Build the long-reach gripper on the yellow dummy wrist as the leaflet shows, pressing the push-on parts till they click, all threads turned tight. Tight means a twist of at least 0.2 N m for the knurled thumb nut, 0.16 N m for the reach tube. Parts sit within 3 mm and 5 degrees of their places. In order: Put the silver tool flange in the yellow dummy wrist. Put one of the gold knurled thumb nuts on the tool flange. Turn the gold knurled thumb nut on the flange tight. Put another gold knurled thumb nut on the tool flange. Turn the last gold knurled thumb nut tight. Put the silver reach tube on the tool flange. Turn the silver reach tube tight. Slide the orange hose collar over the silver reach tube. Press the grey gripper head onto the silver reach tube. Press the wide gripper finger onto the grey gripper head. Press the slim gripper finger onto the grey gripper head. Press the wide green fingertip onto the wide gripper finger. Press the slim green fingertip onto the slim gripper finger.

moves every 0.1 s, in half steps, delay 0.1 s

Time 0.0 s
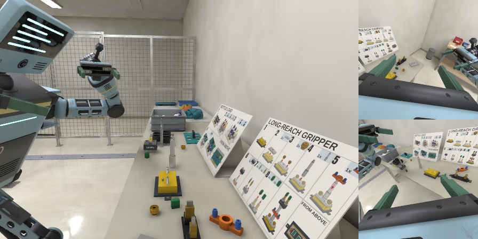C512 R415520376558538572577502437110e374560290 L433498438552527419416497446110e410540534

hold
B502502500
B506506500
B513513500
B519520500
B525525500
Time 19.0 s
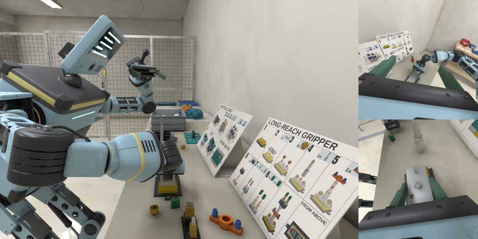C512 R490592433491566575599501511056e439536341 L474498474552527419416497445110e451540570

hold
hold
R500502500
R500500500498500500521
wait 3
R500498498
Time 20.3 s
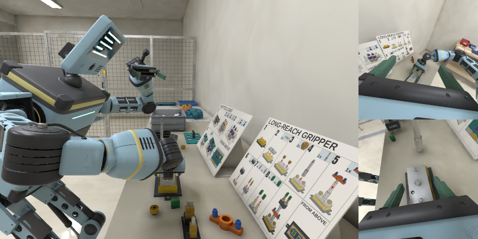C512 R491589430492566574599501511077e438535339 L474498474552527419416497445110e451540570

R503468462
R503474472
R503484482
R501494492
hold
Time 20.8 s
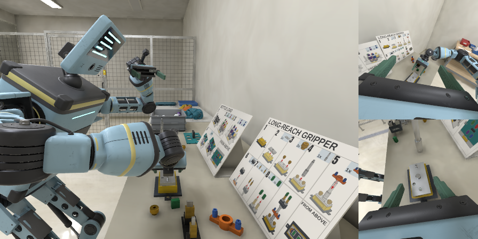C512 R492582422492566574599501511077e434532335 L474498474552527419416497445110e451540570

hold
R499502496498498500500
R495502491494494499497
R493502483486490500500
R492504474478486498497e508474510
R489504470474482496500e507466509
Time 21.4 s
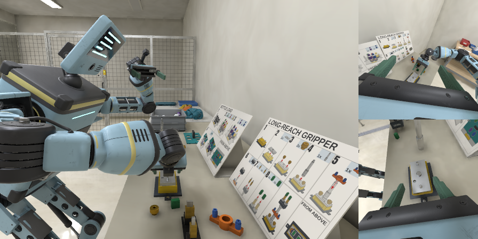C512 R491583419488571569599501516070e435529336 L474498474552527419416497445110e451540570

R487506467475480494500
R488508465475478494500
R488510465473478493497
R490508466473478491500
R490510466473478489500
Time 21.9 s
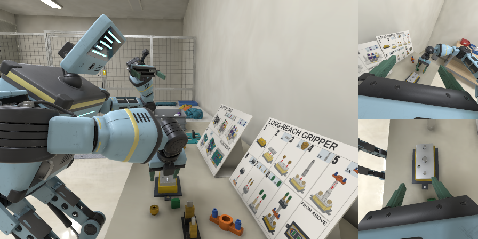C512 R488584411483585550595500532068e436524338 L474498474552527419416497445110e451540570

R490510464473480489500
R492510464473480489497
R492510466476480488500
R492512464476478486500e494480499
R492512464476478486500e490478496
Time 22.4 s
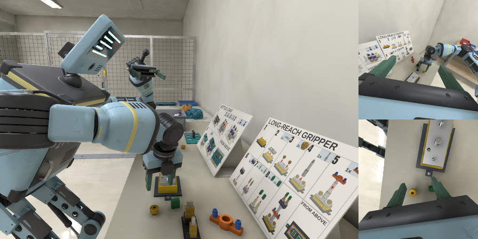C512 R486587401485596525587500550065e435519338 L474498474552527419416497445110e451540570

R494512466476480484500
R495514469478482484500
R495514471482482487500
R496510477488486490500
R498504486493492493500
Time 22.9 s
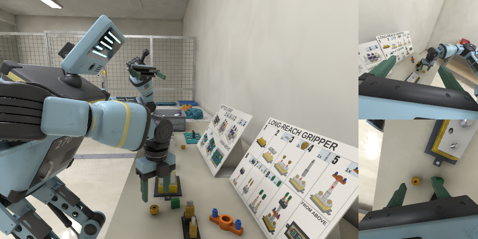C512 R485591392497600504576500565065e433516337 L474498474552527419416497445110e451540570

hold
R500502500498500500500
hold
hold
R498506500500500500497
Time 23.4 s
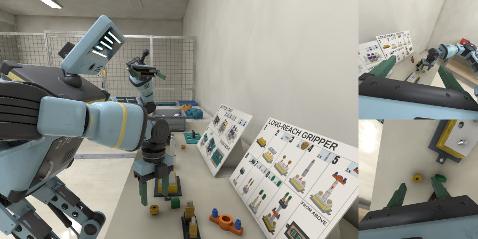C512 R484591390500600500573500568065e432515336 L474498474552527419416497445110e451540570

R496514497500500500490
R496526497
R498534498500500500492
R498536500
R500532500
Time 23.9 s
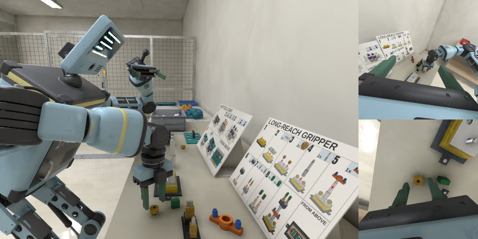C512 R484597390500600500573500568047e433519336 L474498474552528419416497445110e451540570

R500522500
R500512500
hold
R500502500500500500497
R500500500500500500460
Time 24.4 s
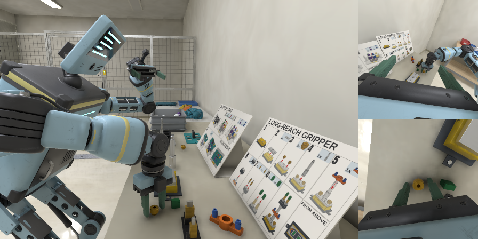C512 R484601390500600500573500568047e433520336 L474498474552527419416497445110e451540570

R500500500500500500460
R500500500500500500470
hold
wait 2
R500492500e500490502
R500484500
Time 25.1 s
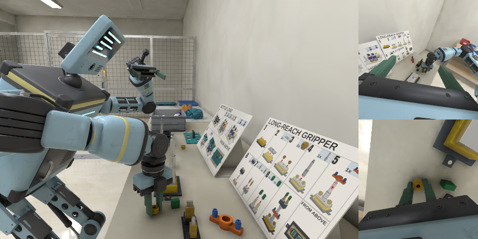C512 R484601390500600500573500568026e434520336 L474498474552527419416497445110e451540570

R503470509500498500500
R507462519500494500500
R516452537500488500500
R523450555500484500500
R528454572500480500500
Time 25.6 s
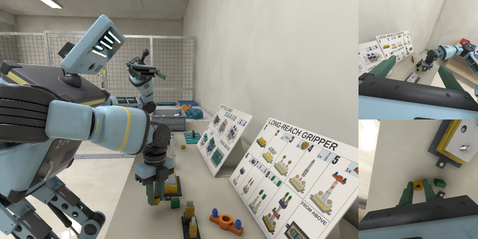C512 R485593394500600500570500571026e435516339 L474498474552528419416497445110e451540570

R531460580500476500500e544478564
R531468580500476500500e541482566
R528474574500478498500e536490561
R521484554500484498500e525496545
R515492533500490500500
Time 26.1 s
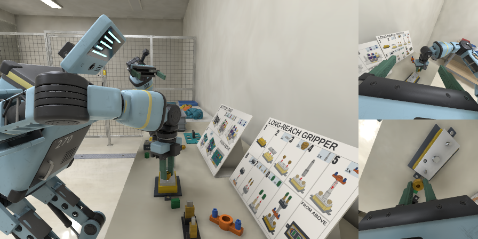C512 R493583414500600500554500584026e445512354 L474498474552528419416497445110e451540570

R507496515
hold
R500500500500500498500
hold
hold
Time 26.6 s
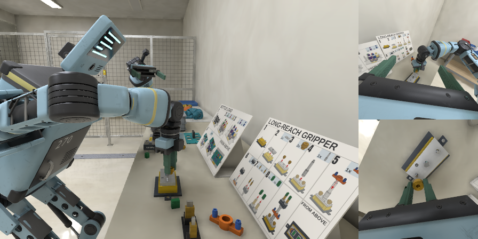C512 R495582419500600500551500586026e447512359 L474498474552527419416497445110e451540570

R494502501
R489504504498500500500
R487510504
R489514504
R494514501
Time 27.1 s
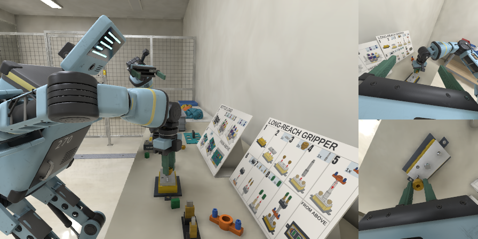C512 R493584419501600499551500586026e447512358 L474498474552527419416497445110e451540570

R498510500
R500508500
R500508500
R500510500
R500512500
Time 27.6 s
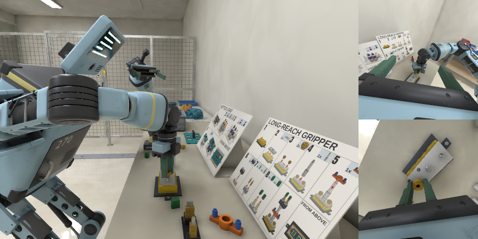C512 R492586420501600499550501586026e448513358 L474498474552527419416497445110e451540570

R500512500
R500510500
hold
hold
hold
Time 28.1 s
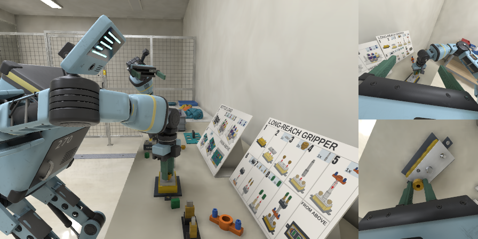C512 R492588420501600499550500586026e448514358 L474498474552527419416497445110e451540570

R498506498498522500500
R498506498500548500500
R498506500500576500500e499486506
R500506500500596500500
R500504500502608500500
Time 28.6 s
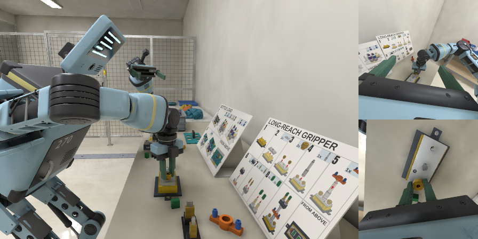C512 R492588420501600498586500551026e448512360 L474498474552527419416497445110e451540570

R500504500502610500500
R500504500502610500500e499484508
R500504500502610498500
R500504500502610498500
R500504500502610498500e498482510
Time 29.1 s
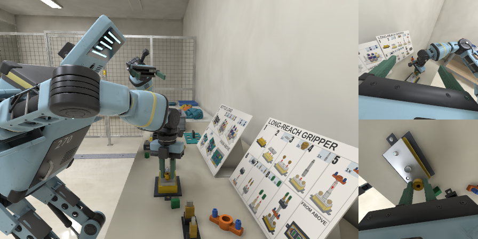C512 R492589419501600499593499464026e448509361 L474498474552527419416497445110e451540570

R500504500500610500500
R500502500500610500500
R500502500502608498500e498478514
R500502500502608498500
R502502500502608500500
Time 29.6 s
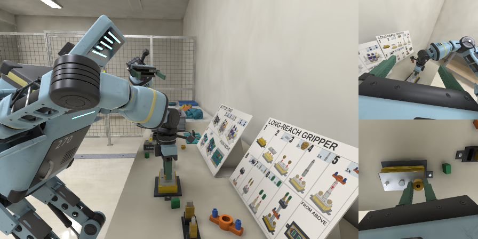C512 R492589419501600498509498400026e447502364 L474498474552527419416497445110e451540570

R502502500502608500500
R502502500502608500500e499494506
R500502500502606500500e500498502
R500500500502604498500e501506494
R500500500502602498500
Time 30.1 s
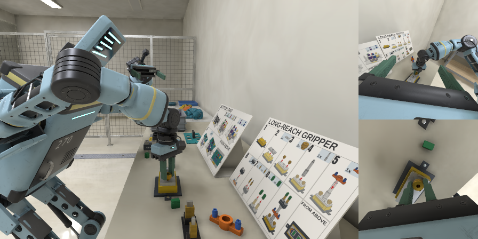C512 R492589419500600498428499430026e447500366 L474498474552527419416497445110e451540570

R500500500502602498500e500502498
R500500500502604498500e500502498
R500500500502590498500e501508494
R500500500500568498500e501510492
R500500500500542500500
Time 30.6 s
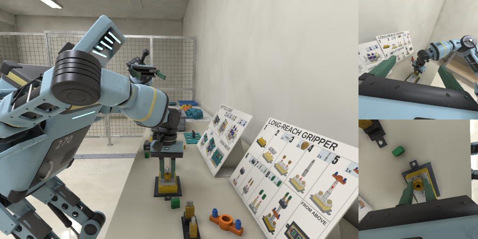C512 R492589419500600498401500511026e447501366 L474498474552528419416497445110e451540570

hold
hold
R500500500500500498510
hold
hold
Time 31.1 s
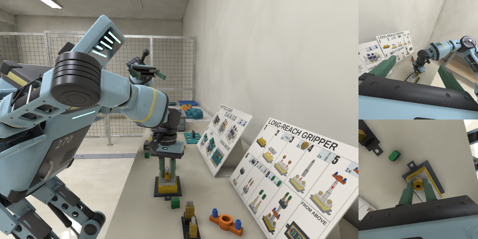C512 R492589419501600498403501523036e447502365 L474498474552527419416497445110e451540570

hold
hold
R500500500500484500500
R500500500500462502500
R500502500500434502500
R500502500500412500500
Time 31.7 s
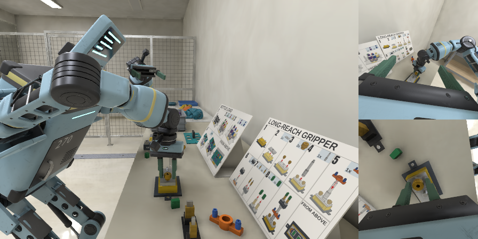C512 R492589419500600498401501510036e447503364 L474498474552527419416497445110e451540570

R500500500498398500500
R500500500498394500500e501514492
R500500500498394500500
R500500498498394500500
R500500498500394502500
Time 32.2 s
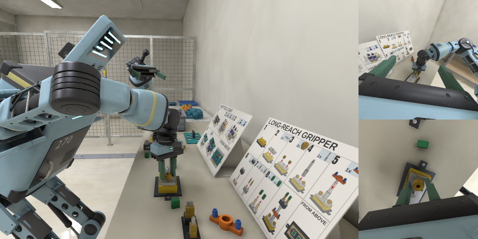C512 R492589420501600498431499428036e448508362 L474498474552528419416497445110e451540570

R500502500500394502500e500514490
R500500500498394500500
R500500500498394500500
R500500500500394500500
R500500500500394500500e499508494
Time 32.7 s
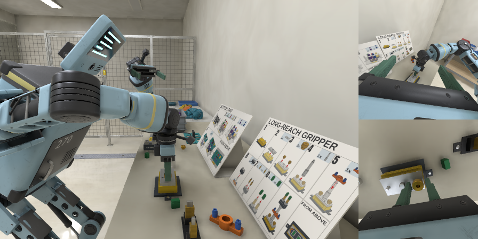C512 R492589419501600498531498405036e448513359 L474498474552527419416497445110e451540570

R498502500498394502500
R500500500498394502500
R500500500500394500500
R500500500500394500500
R500500500498394500500e500506498
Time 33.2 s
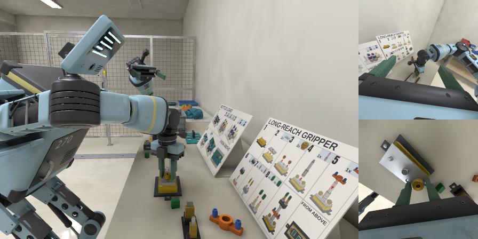C512 R492589420501600499593499464036e448516358 L474498474552527419416497445110e451540570

R500502500498394500500
R500500500500394502500
R500500500500394502500
R500500500500394500500e500506498
R500502500498394500500
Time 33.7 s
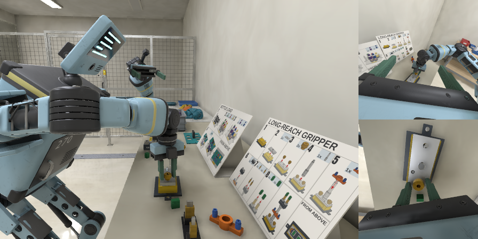C512 R492589419500600499582500557036e448519357 L474498474552527419416497445110e451540570

R500500500498394500500
R500500500498394502500
R500500498498394502500e502504502
R500500500500396502500
R500500500500410500500
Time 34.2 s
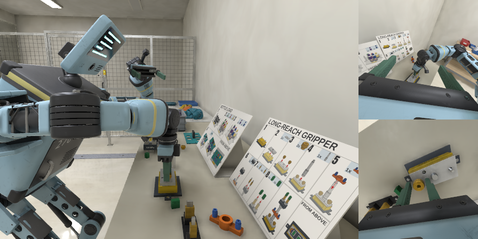C512 R492589419500600498498502600036e449521357 L474498474552528419416497445110e451540570

R500500500500432500500
R498500500500460500500
R500500500500484500500
hold
R500500500500500500464
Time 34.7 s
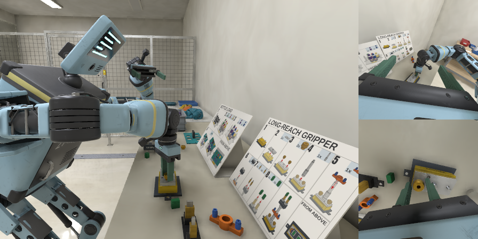C512 R492589419500600499447501585036e449522356 L474498474552527419416497445110e451540570

hold
hold
hold
hold
R500500498498516500500
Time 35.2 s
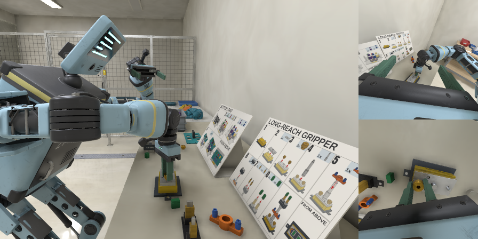C512 R492589420500600499447501585026e449522356 L474498474552527419416497445110e451540570

R500500498500538500500e497488504
R500500498500566500500
R502500498500590500500
R502500498500604500500
R502500498500608498500
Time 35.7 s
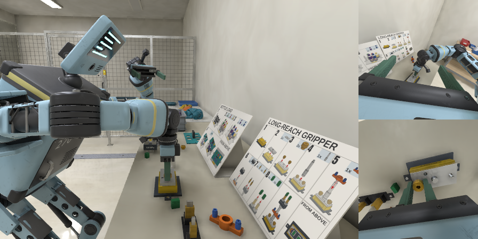C512 R492589420500600499509501600026e449520357 L474498474552527419416497445110e451540570

R502500498500610498500e498486502
R503500496500610498500
R501500496500608498500
R501500496500608498500
R501500496500608498500e498490500
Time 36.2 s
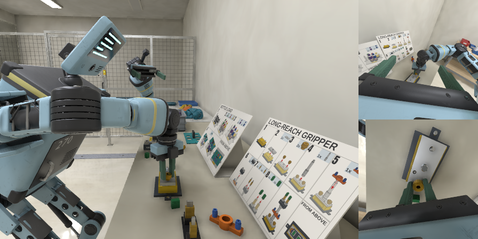C512 R492589420500600498583501555026e449518357 L474498474552527419416497445110e451540570

R501500496500608498500
R501500496500608498500e498486502
R501500496500610498500
R499500496500610498500
R499500496500608498500e496482501
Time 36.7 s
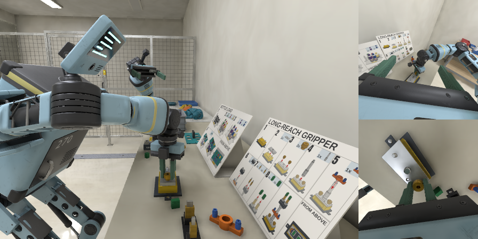C512 R492589420500600499587499451026e448516358 L474498474552527419416497445110e451540570

R499500496500608498500
R499500496500608500500
R498498498500608500500
R496498497500608500500e499482508
R496498497500608500500
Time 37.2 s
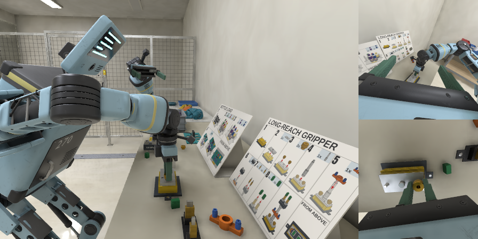C512 R492589420501600498507498400026e448512360 L474498474552527419416497445110e451540570

R498498500500608500500
R498498500502608500500
R498498500502608498500e498480510
R498498500502608498500
R498498502502608498500
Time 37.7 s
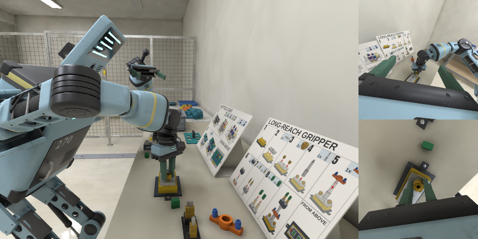C512 R492589419500600498426499433026e448509361 L474498474552527419416497445110e451540570

R498498502502608500500
R500498502502606498500e496474513
R500498502502592498500
R500498502500570498500
R500498502500542498500
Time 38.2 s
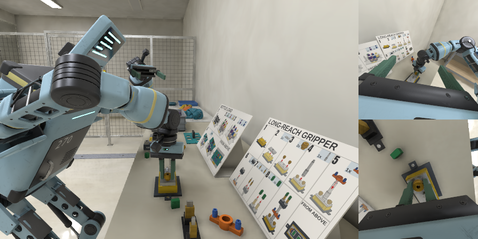C512 R492589419500600498402500518026e447503364 L474498474552527419416497445110e451540570

hold
hold
R502498502500500498510
hold
hold
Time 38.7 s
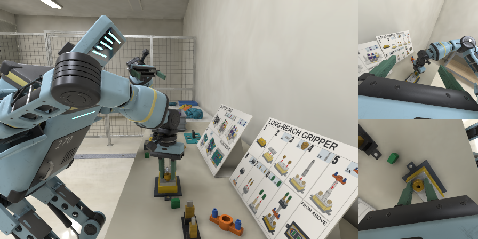C512 R492589419500600498405501530036e447502365 L474498474552528419416497445110e451540570

R500500500500498500500
hold
R500500500500484500500
R500500500500462500500
R500500498500434500500
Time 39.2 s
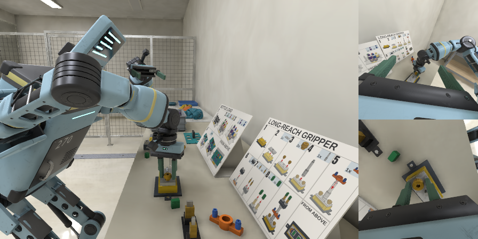C512 R492589420501600498402501522036e447502365 L474498474552527419416497445110e451540570

R500502498500412502500
R498502500498398502500
R500500500498394500500
R500500500500394500500e500512490
R500500500500394500500
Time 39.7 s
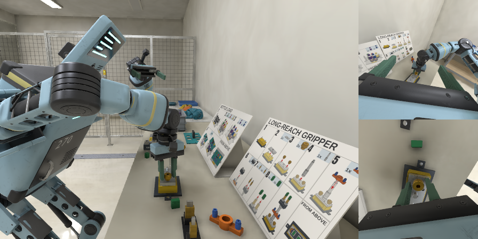C512 R492589419500600498420499440036e448507362 L474498474552527419416497445110e451540570

R500500500498394500500
R500502500498394500500
R500500500498394500500
R500500500500394500500e501508496
R500500500500394502500
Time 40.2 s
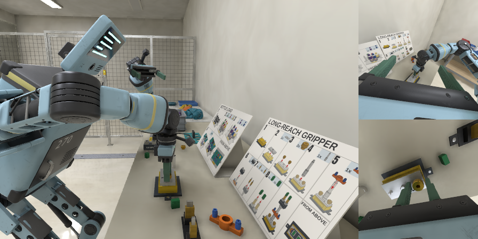C512 R492589420501600498505498400036e448512360 L474498474552528419416497445110e451540570

R500500500498394502500
R500502500498394500500
R500500498500394500500
R500500498500394500500e499508494
R500500500500394500500
